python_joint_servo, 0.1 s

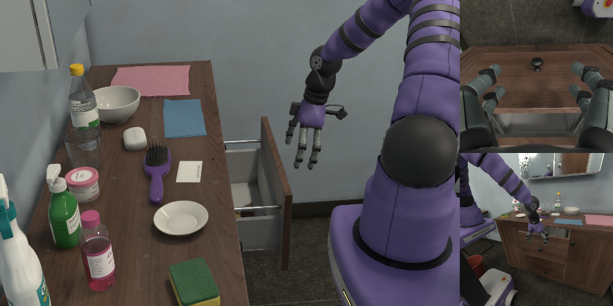R joints 118 52 42 108 -40 34 -145, 135 -471 193, 20 -1 -98, 0 100 -1, 96, tips 18 -56 147, 18 56 147, -18 58 147, -18 -57 147. Torso joints 496. Camera 405 658 888, -7 -85 -52, -100 9 -1
arm.servo_j([2.059, 0.916, 0.734, 1.894, -0.699, 0.586, -2.523])
arm.gripper.move(0.096)
arm.move_thumb(0.018, -0.056, 0.147)
arm.move_index(0.018, 0.056, 0.147)
arm.move_middle(-0.018, 0.058, 0.147)
arm.move_ring(-0.018, -0.057, 0.147)
torso.move(0.496)

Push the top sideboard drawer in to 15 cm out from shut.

arm.servo_j([2.070, 0.822, 0.749, 1.892, -0.675, 0.691, -2.529])
arm.gripper.move(0.126)
arm.move_thumb(0.018, -0.073, 0.147)
arm.move_index(0.018, 0.073, 0.147)
arm.move_middle(-0.018, 0.073, 0.146)
arm.move_ring(-0.018, -0.073, 0.147)
